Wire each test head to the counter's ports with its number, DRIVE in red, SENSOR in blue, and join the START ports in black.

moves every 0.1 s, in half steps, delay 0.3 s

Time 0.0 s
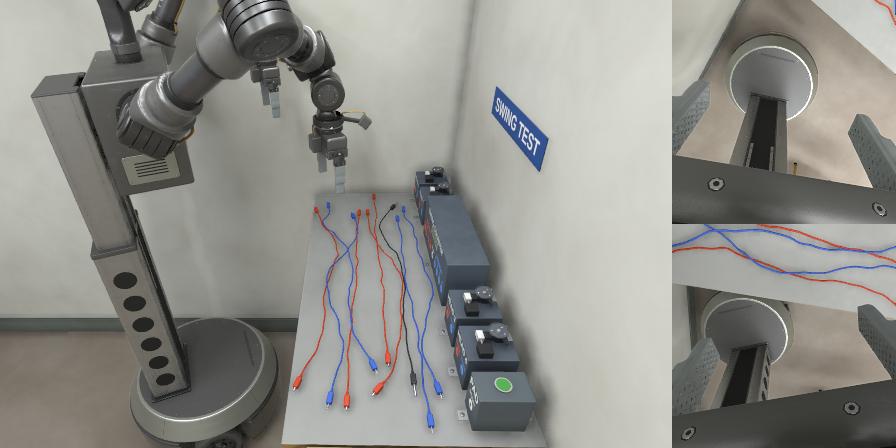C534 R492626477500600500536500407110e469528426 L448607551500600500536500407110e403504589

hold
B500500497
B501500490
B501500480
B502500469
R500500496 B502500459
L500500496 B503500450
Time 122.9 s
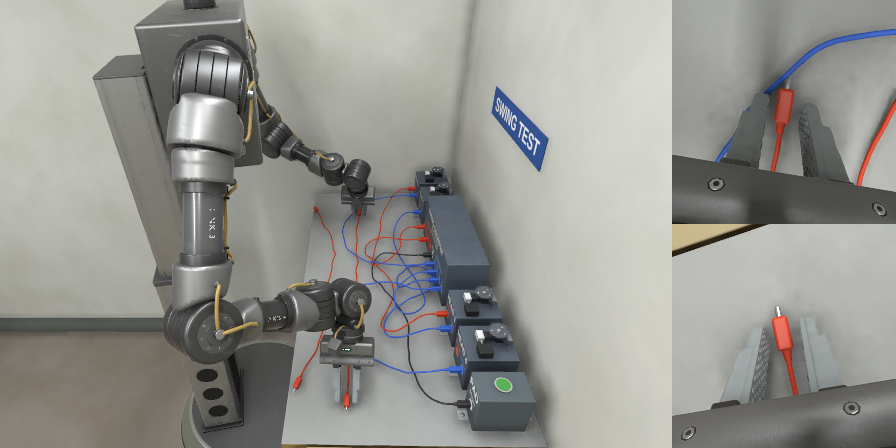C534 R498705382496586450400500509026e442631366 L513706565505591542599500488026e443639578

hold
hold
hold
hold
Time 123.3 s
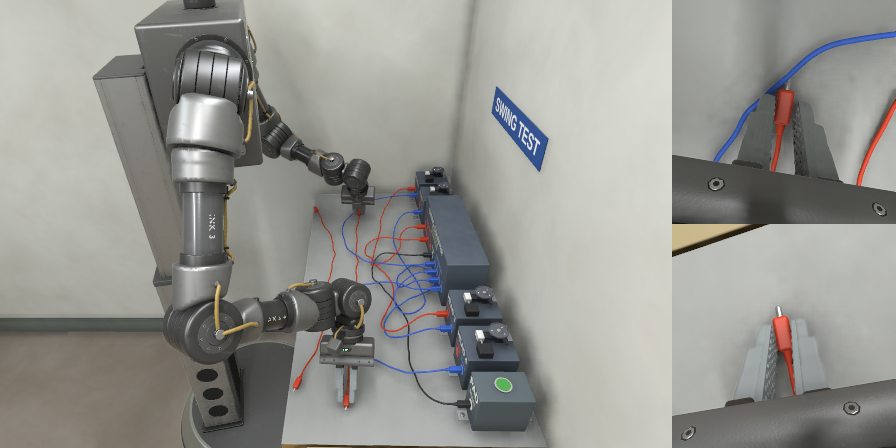C534 R498705382496586450400500509011e442631366 L513705565505591542599500488011e443639578

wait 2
R507476499500488500500 L496496476
R516452499500474500500 L494488453500502500500
R527440500502464501500 L503466450500514500500
R534448503502460501500 L512448466500526500500
R544458506500460500500 L526442479500536500500
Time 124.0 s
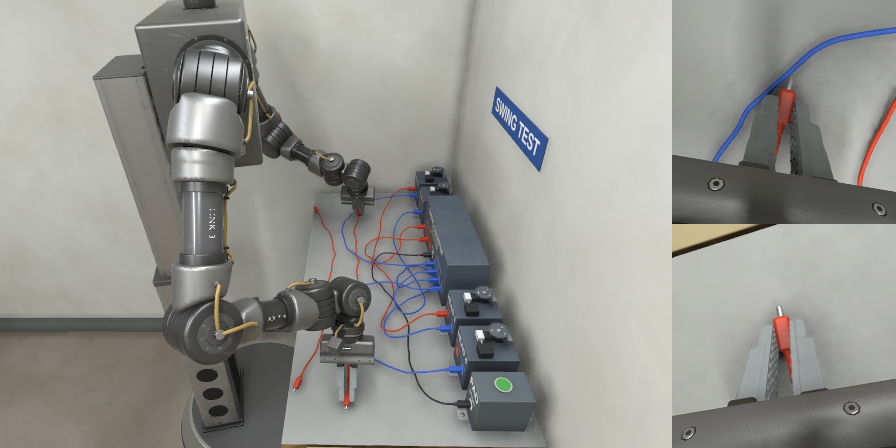C534 R500701382499586450400500502011e442629363 L512705561506591542599500487011e444639577

R551468510498458499500 L532450480500540500500
R555480511500458500500 L540464478500540500500
R556486512500458500500 L544474470500540500500
R553490515502460501500 L545480464500540500500
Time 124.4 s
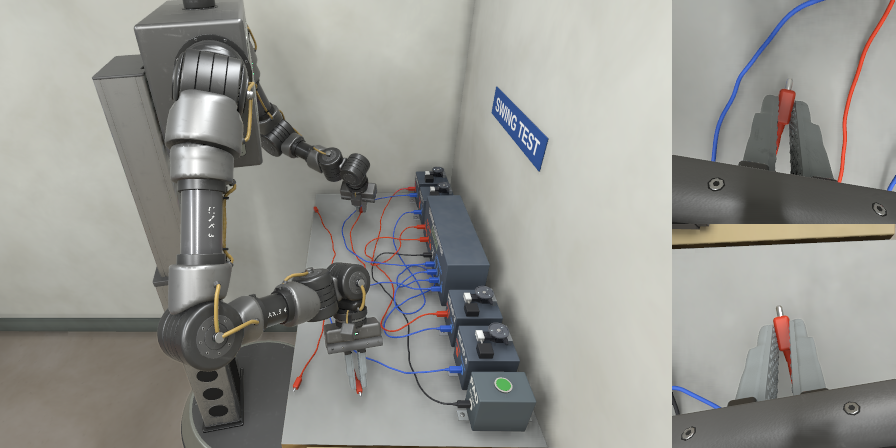C534 R507693383512586451403500476011e446625358 L516695556514591540594500467011e446638579

R547492517500460500500 L542484461500540500500
R542494519500460500500 L537488456500540500500
R538492519500458500500 L532492453498540499500
R535494520502458501500 L528492452498540499500
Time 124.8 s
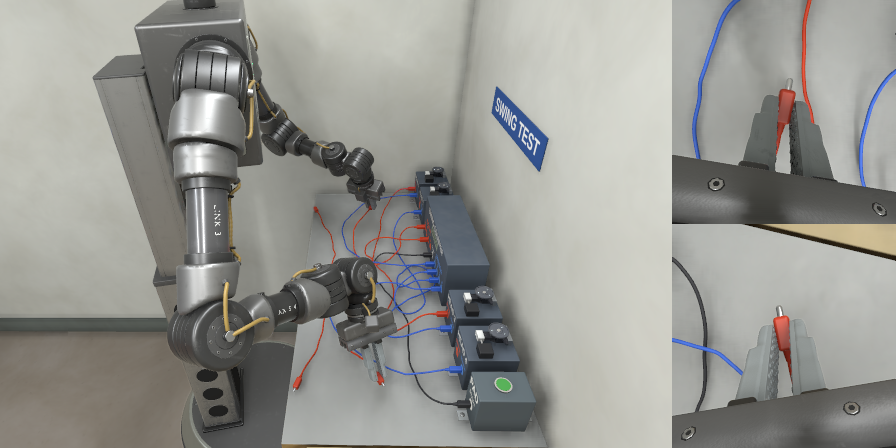C534 R517691386524587457413500450011e449625357 L524691550524591535582500443011e449638578

R531494522503460499500 L525494450500540500500
R529496523501460498500 L522494446500540500500
R529496523500460500500e519486485 L522496446500540500500
R529498523500460500500e517488488 L520498445500540500500
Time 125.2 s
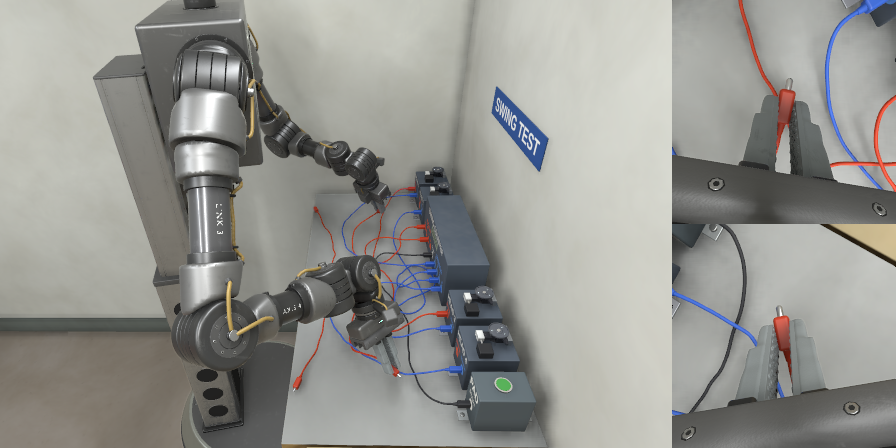C534 R524689390535587465430500429011e451623356 L530689540532591527565500424011e452638574

R530498524500460500500 L520500441500542500500
R526502529502460501500 L519502438500540500500
R526502529500458500500 L519502436498540499500
R527504531500458500500 L518506428498540499500e524498470
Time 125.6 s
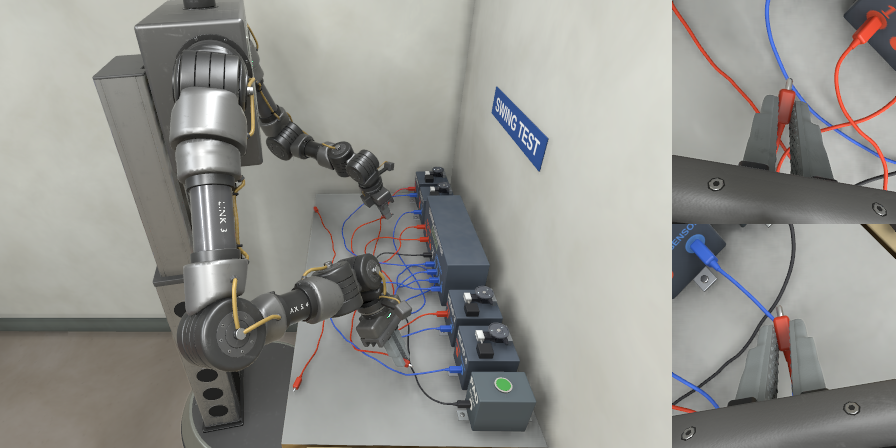C534 R530689394543587476451500413011e454621353 L535689530539591518542500409011e454638570

R531508533500460500500 L520510423499540502500
R534516539502460501500 L525518414499540502500
R539524537502462501500 L529526414499538502500
R547532528500470500500 L539534435500526500500
